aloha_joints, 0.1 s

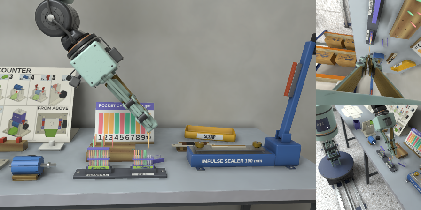R joints -36 50 126 39 -38 -3, 742 353 151, 66 0 -76, 1 100 1, 3. Torso joints 259. Camera 698 -339 332, 10 98 -19, 100 -9 3
[-0.624, 0.870, 2.198, 0.683, -0.656, -0.061, 0.02, 0.259]

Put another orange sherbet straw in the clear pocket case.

[-0.636, 0.892, 2.209, 0.671, -0.712, -0.033, 0.02, 0.259]
